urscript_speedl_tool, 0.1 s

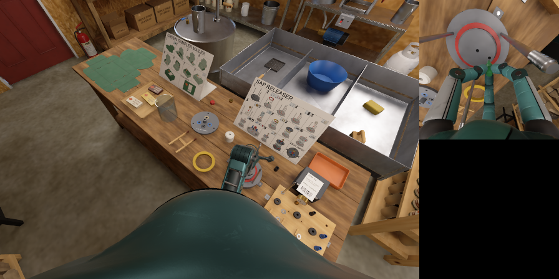R 154 742 319, 2 100 0, -62 1 -78, 7, tips 0 -12 152, 11 6 152, -9 5 153. Base. Head 1 57. Camera 862, 0 84 54, 100 0 0

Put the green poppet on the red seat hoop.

speedl(in_tool([-0.002, 0.003, 0.067, 0.00, 0.00, 0.00]), a=5)
rq_move(255)
set_thumb([0.000, 0.000, 0.000])
set_index([0.000, 0.000, 0.000])
set_middle([0.000, 0.000, 0.000])
set_base([0.000, 0.000, 0.00])
set_head([0.00, 0.00])
